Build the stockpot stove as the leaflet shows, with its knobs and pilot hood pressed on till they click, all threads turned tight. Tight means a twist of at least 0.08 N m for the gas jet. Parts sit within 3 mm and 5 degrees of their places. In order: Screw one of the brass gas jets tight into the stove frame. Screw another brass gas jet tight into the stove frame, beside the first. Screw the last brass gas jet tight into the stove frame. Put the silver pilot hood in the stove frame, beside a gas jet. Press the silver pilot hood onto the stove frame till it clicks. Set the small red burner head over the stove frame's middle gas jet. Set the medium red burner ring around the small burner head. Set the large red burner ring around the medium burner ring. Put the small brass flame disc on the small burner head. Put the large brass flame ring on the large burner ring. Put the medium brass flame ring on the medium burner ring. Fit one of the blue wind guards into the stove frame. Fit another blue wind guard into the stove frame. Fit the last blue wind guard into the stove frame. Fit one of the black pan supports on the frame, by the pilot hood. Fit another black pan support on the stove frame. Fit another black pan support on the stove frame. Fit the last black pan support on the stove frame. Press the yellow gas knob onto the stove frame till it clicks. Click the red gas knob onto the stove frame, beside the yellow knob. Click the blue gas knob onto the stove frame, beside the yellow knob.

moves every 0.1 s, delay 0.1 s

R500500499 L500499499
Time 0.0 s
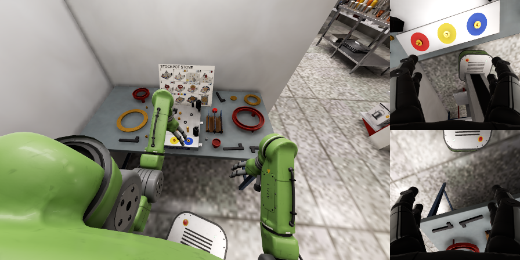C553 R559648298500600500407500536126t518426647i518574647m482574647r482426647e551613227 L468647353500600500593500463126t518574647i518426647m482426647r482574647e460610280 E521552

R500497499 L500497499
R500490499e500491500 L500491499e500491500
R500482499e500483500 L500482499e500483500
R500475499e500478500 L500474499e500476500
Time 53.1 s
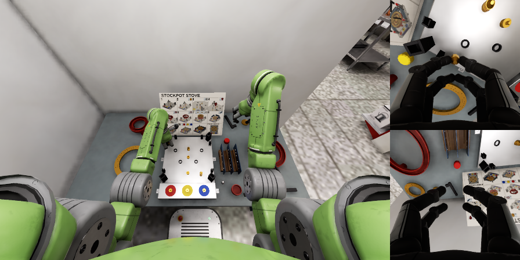C555 R557625356502596527400500507030t518477646i518523647m482523647r482477647e551607274 L458678348499600500551501414011t518513646i518486646m482494643r482507643e452610271 E500555

L549505472500447499500
L549509473500447499500
L547512474499449499500
L538511478499458499500
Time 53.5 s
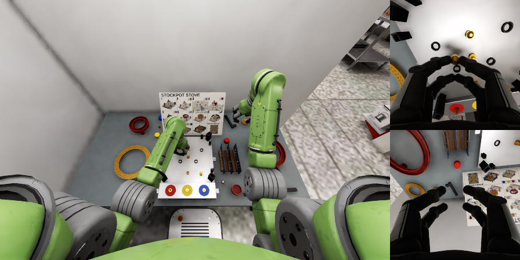C555 R557625356502596528400500507030t518477646i518523647m482523647r482477647e551607274 L480680336500600500598500482011t518513646i518486646m482494643r482507643e456609264 E500555

L527509484500469500500
L515504491500482499500
hold
hold
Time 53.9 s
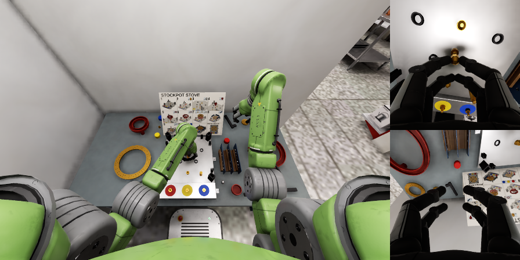C555 R557625356502596528400500507030t518477646i518523647m482523647r482477647e551607274 L490683331500600500598500520011t518513646i518486646m482494643r482507643e458608262 E500555

hold
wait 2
L499500499
hold
hold
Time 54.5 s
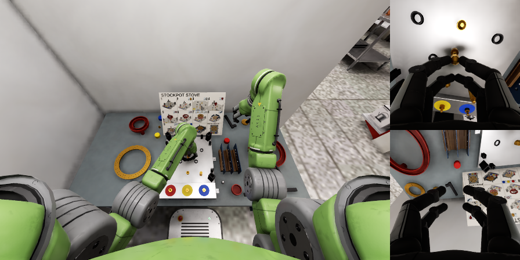C555 R557625356502596528400500507030t518477646i518523647m482523647r482477647e551607274 L490683331500600500598500520011t518513646i518486646m482494643r482507643e458608261 E500555

L499499499
hold
L499501499e501495502
L500508499
L500515500
L500517499
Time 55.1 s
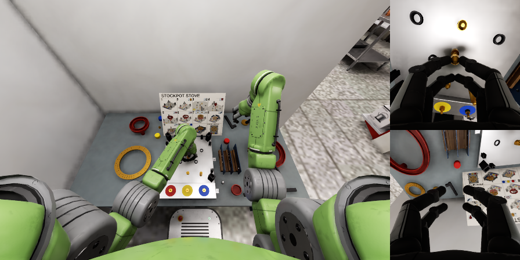C555 R557626356502596528400500507030t518477646i518523647m482523647r482477647e551607274 L490687331500600500598500520011t518513646i518486646m482494643r482507643e459608262 E500555

L500512499t500491496i500512496
L500506499
hold
L499500499
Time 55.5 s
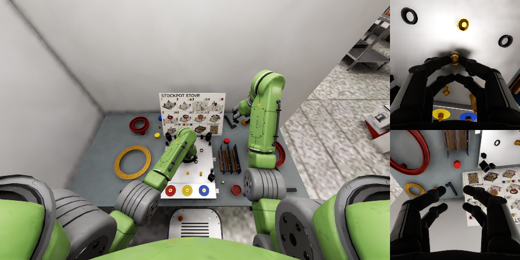C555 R557626356502596528400500507030t518477646i518523647m482523647r482477647e551607274 L490691331500600500598500520011t518512646i518486646m482494643r482507643e459610263 E500555

hold
hold
hold
L496500499500523501500
L492500499500547500500
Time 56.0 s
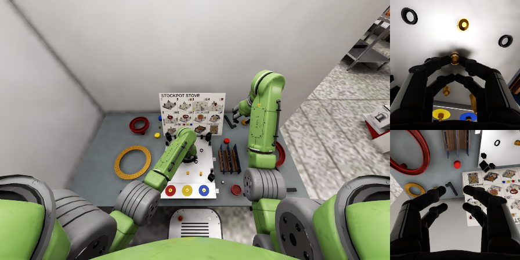C555 R557626356502596528400500507030t518477646i518523647m482523647r482477647e551607274 L490691331500600500598500518011t518513646i518486646m482494643r482507643e459610263 E500555

L490500501500559500500
L491500502500559500500
L492500504501559500500
L493500506500559500500
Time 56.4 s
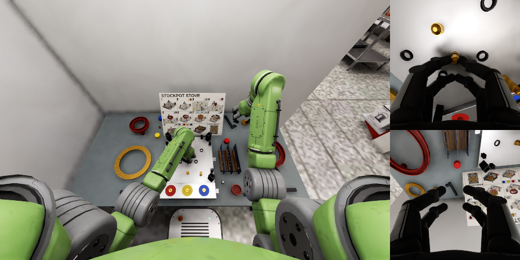C555 R557626356502596528400500507030t518477646i518523647m482523647r482477647e551607274 L486691332500600500580500440011t518513646i518486646m482494643r482507643e458612262 E500555

L495500507500559500500
L497500508500560500500
L499500508500560500500
L500500508500559500500
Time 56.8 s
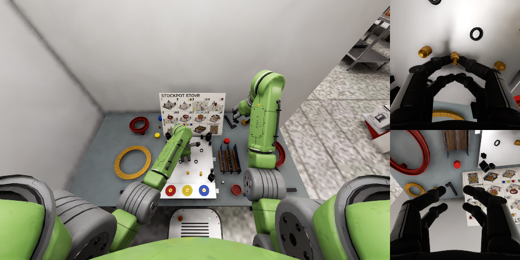C555 R557626356502596528400500507030t518477646i518523647m482523647r482477647e551607274 L485691335500600500508500400011t518513646i518486646m482494643r482507643e458615263 E500555

L502500508500559500500
L504500507501559500500
L506500506501560500500
L507500504500560500500
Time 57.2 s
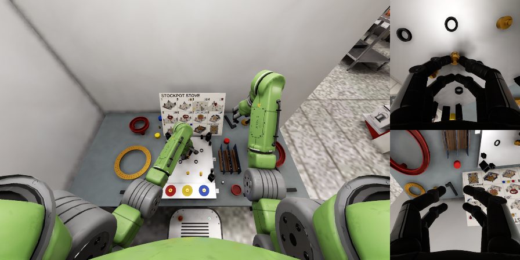C555 R557626356502596528400500507030t518477646i518523647m482523647r482477647e551607274 L485691338500600500439500421011t518513646i518486646m482494643r482507643e459618266 E500555

L508500503500559500500
L509500501500559500500
L509500499500559500500
L509500497500559500500
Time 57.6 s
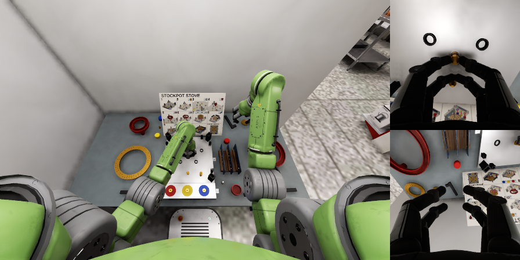C555 R557626356502596528400500507030t518477646i518523647m482523647r482477647e551607274 L489691340500600500400500504011t518513646i518486646m482494643r482507643e460620268 E500555

L508500495500559500500
L507500493500560500500
L506500492500560499500
L504500491500559499500
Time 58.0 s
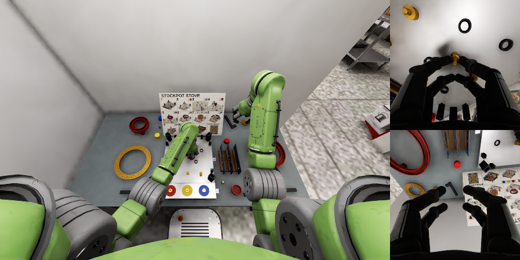C555 R557626356502596528400500507030t518477646i518523647m482523647r482477647e551607273 L492691338500600500437500578011t518513646i518486646m482494643r482507643e461622268 E500555

L502500490501559500500
L501500490501559500500
L499500490500559500500
L497500491500555500500
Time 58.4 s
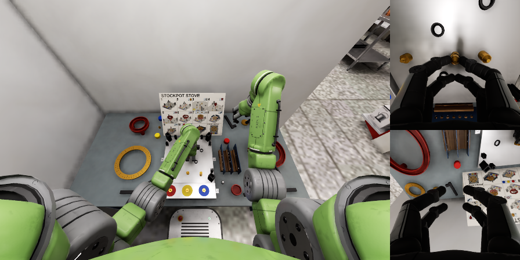C555 R557626356502596528400500507030t518477646i518523647m482523647r482477647e551607274 L494691335500600500516500599011t518513646i518486646m482494643r482507643e460625265 E500555

L497500494500536500500
hold
hold
hold
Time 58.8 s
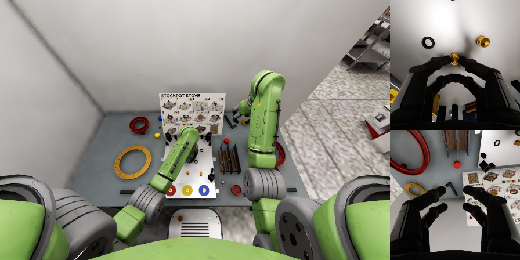C555 R557626356502596528400500507030t518477646i518523647m482523647r482477647e551607274 L493691333500600500555500583011t518513646i518486646m482494643r482507643e460627263 E500555

L500500499500498500500t500496498i500506498m500502499r500498499
L500500500500495500500t500501500i500501500m500501500r500499500
L500500501500486500500i500499500m500499500r500501500
L501500503500474499500t500501500i500498500m500498500r500502500
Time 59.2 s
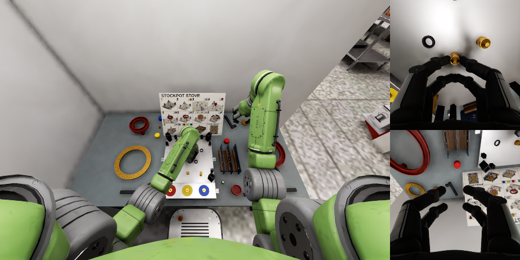C555 R557626356502596528400500507030t518477646i518523647m482523647r482477647e551607274 L493691333499600500551500586013t518514646i518486647m482494644r482507644e460627264 E500555

L501500506500459499500t500502500i500498500m500497500r500503500
L501499508500446500500t500502500i500497500m500497500r500503500
L499499508500440500500t500505500i500496500m500492502r500507502
L498499508500439500500t500504500m500491502r500508502
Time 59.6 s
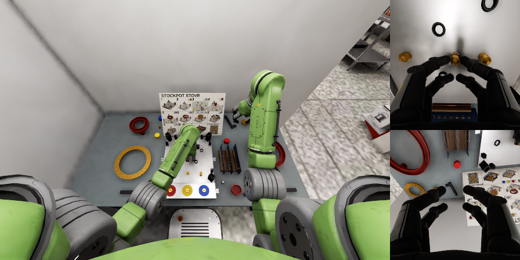C555 R557626356502596528400500507030t518477646i518523647m482523647r482477647e551607274 L494691336500600500490500600018t518517646i518483647m482490644r482510644e461625266 E500555

L495499506500439500500m500492502r500507502
L494499506500439500500r500505501
L492500504500439500500m500497501r500503501
L491499503500438500500r500503501
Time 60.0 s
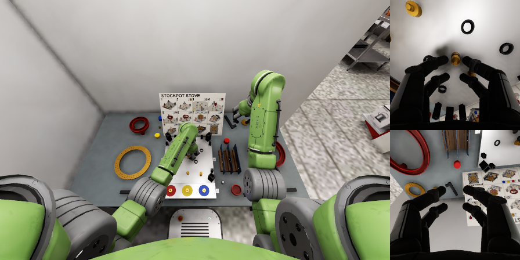C555 R557626356502596528400500507030t518477646i518523647m482523647r482477647e551607274 L492691339500600500418500557024t518520646i518480647m482482646r482517645e461622268 E500555

L490499501500438500500r500504502
L490500500500439500500r500502501
L490500497500439500500
L491499495500439500500
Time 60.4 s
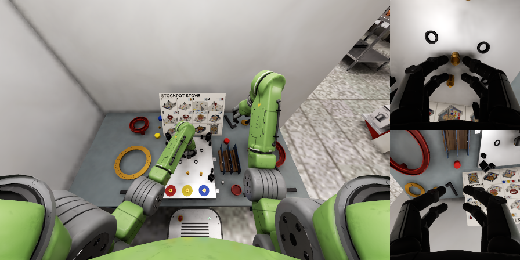C555 R557626356502596528400500507030t518477646i518523647m482523647r482477647e551607274 L488691340500600500404500473024t518520646i518480647m482481646r482520647e460619268 E500555

L493499493500439500500
L493499493500439500500m500499500
L495500491499438500500
L497500491499438500500
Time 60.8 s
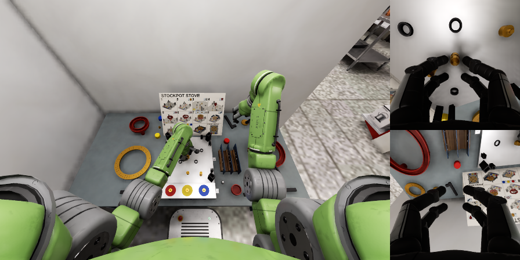C555 R557626356502596528400500507030t518477646i518523647m482523647r482477647e551607274 L485691338500600500449500414024t518520646i518480647m482481646r482520647e458616266 E500555

L499500490500439500500
L502499490500439500500e498499493
L504499490500439500500e499502494
L505499491500439500500e500504495
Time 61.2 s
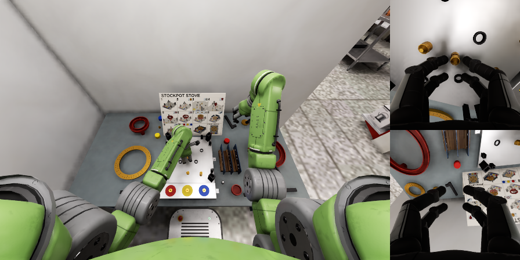C555 R557625356502596528400500507030t518477646i518523647m482523647r482477647e551607274 L485691333500600500544500410024t518520646i518480647m482480646r482520647e458613263 E500555

L506499493500439500500e501502497
L508500495500438500500e502498500
L509499497500438500500e503496503
L509500498500443500500e503500503
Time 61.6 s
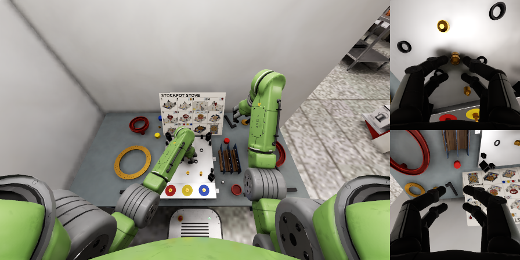C555 R557625356502596528400500507030t518477646i518523647m482523647r482477647e551607274 L488691331500600500594500466024t518520646i518480647m482480646r482520647e458614261 E500555

L505500499500463500500e502503502
L502499499500485500500e501502501
hold
hold
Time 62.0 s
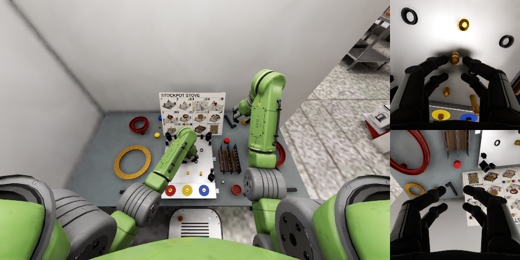C555 R557625356502596528400500507030t518477646i518523647m482523647r482477647e551607274 L490691331500600500598500520024t518520646i518480647m482480646r482520647e459614262 E500555

L499500499500501500500t500498500i500503500m500502500r500497500
L499500499500502500500t500496500i500505500m500508500r500494500
L499500499500502500500t500496500i500505500m500506500
Lt500496500i500505500r500494500
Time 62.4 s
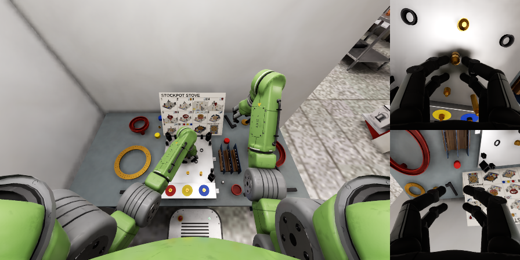C555 R557625356502596528400500507030t518477646i518523647m482523647r482477647e551607274 L490691331500600500598500519020t518518646i518482647m482482646r482518647e459614262 E500555

L500499499500501500500t500496500i500505500m500504500r500495500
L500499499500502500500t500496501i500501500
L500499499500503500500t500498499i500505498m500503499r500496498
L499500499500507500500t500493497i500514494m500510496r500489495
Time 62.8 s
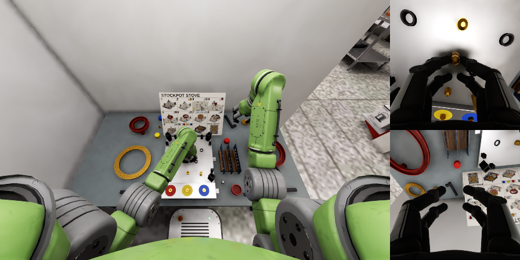C555 R557625356502596528400500507030t518477646i518523647m482523647r482477647e551607274 L490691331500600500599500516013t518514647i518485647m482488646r482511647e459614262 E500555

L497500499500520500500t500488494i500522490m500517492r500482491
L494499499500536499500t500487494i500522490m500516492r500483492
L492499500500549499500t500486494i500523490m500515493r500485493
L492499502500556500500i500523489
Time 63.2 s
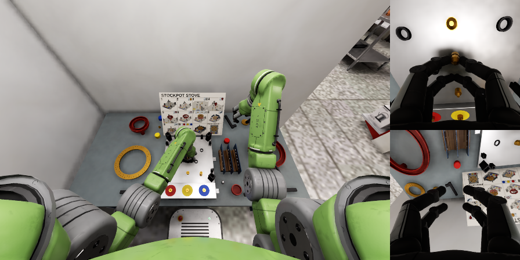C555 R557625356502596528400500507030t518477646i518523647m482523647r482477647e551607274 L488691331500600500598500480010t518513646i518487646m482493644r482504644e458615261 E500555

L493499504501559500500
L494499505501560500500
L495499506500560500500
L497499508500560500500
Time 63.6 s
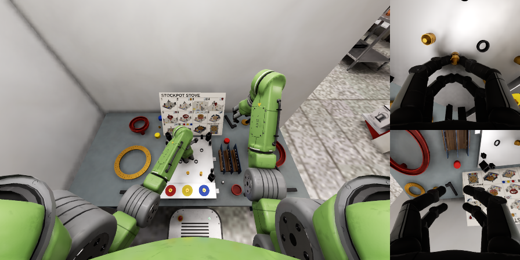C555 R557625356502596528400500507030t518477646i518523647m482523647r482477647e551607274 L485691333500600500551500414010t518513646i518487646m482493644r482504644e458617261 E500555

L499499508500560500500
L501499508500560500500
L503499507500560500500
L504499507500560499500
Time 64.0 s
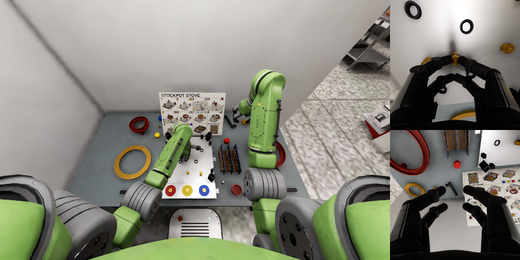C555 R557625356502596528400500507030t518477646i518523647m482523647r482477647e551607274 L485691337500600500469500405010t518513646i518487646m482493644r482504644e458620264 E500555

L506499506500560499500
L507499504501560500500
L508499502501560500500
L509499501500559500500
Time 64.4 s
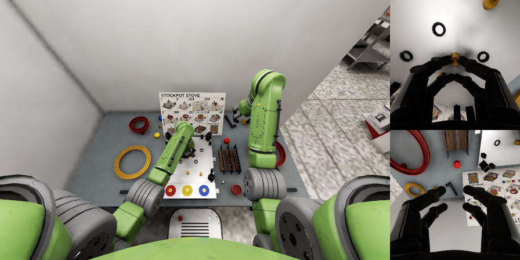C556 R557625356502596528400500507030t518477646i518523647m482523647r482477647e551607274 L487691339500600500408500461010t518513646i518487646m482493644r482504644e459622267 E500555

L509499499500560500500
L509499497500560500500
L508499495500560500500
L507499494500559500500
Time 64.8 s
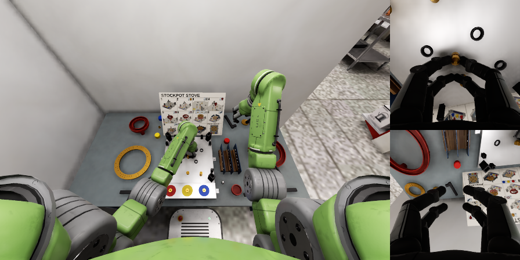C555 R557625356502596528400500507030t518477646i518523647m482523647r482477647e551607274 L491691339500600500406500534010t518513646i518488646m482493644r482504644e461624268 E500555

L506499492500559499500
L504499491500560499500
L502499490500560500500
L501499490500560500500
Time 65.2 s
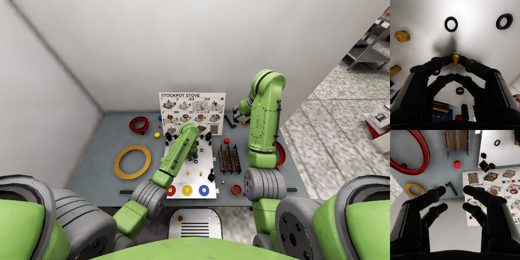C555 R557625356502596528400500507030t518477646i518523647m482523647r482477647e551607274 L493691336500600500473500596010t518513646i518487646m482493644r482504644e461626267 E500555

L499499490500560500500
L497499491500556500500
L497499494500536500500
hold
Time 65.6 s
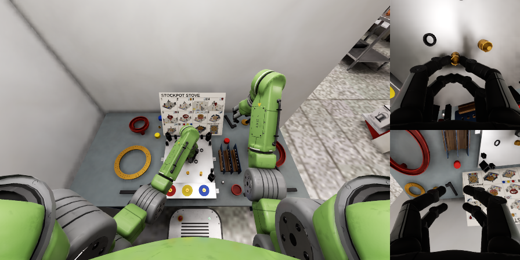C555 R557625356502596528400500507030t518477646i518523647m482523647r482477647e551607274 L493691333500600500551500586010t518513646i518488646m482493644r482504644e460629264 E500555

L500499499500502500500
hold
Lt500489495i500516493m500511495r500489495
L500499499500498500500t500496498i500506498m500504498r500496498
L500499500500494500500t500501500i500499500m500499500r500501500
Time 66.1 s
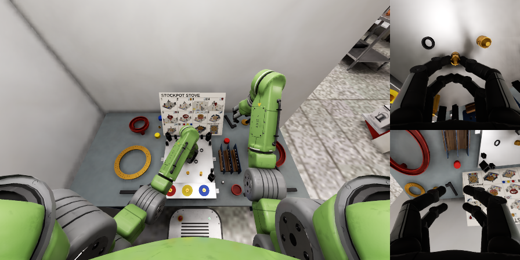C555 R557625356502596528400500507030t518477646i518523647m482523647r482477647e551607274 L493691333500600500555500583010t518513646i518487646m482493644r482504644e460630263 E500555

L501499501500485500500t500501500i500499500m500499500r500501500
L501499503500475500500t500502500i500499500m500499500r500502500
L501500505500459500500t500502500i500498500m500498500r500502500
L501499508500446500500t500506499i500495499m500493500r500508500
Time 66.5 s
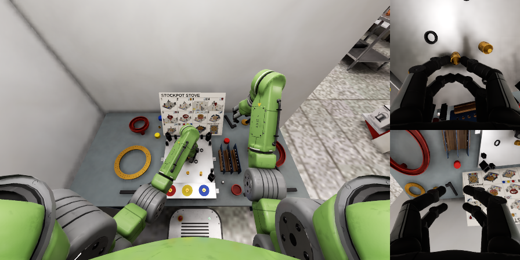C555 R557625356502596528400500507030t518477646i518523647m482523647r482477647e551607274 L493691334500600499531500595015t518516647i518485647m482491645r482507645e460629264 E500555

L499499508500440500500t500505500i500494499m500491501r500511501
L497499508500439500500t500503500i500496500m500492502r500510502
L495500507500439501500t500500501m500495502r500507502
L494499506500439501500t500499500m500497501
